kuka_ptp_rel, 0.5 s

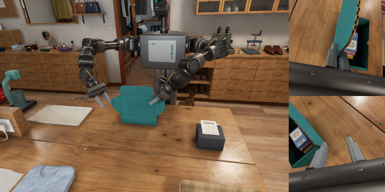R joints 99 36 -111 70 -34 31 -103, 713 -210 148, 29 64 -71, 91 -42 -1, 44. L joints 101 21 -113 72 -30 36 -103, 661 41 162, 4 -70 -71, -100 -9 2, 2. Torso joints 746. Base. Camera 1479 243 638, -85 -25 -46, -27 96 -3

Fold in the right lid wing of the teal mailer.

R: PTP_REL {A1 0.87, A2 -0.14, A3 -1.49, A4 1.69, A5 -0.04, A6 5.18, A7 -5.92}
L: GRIP(0.1)
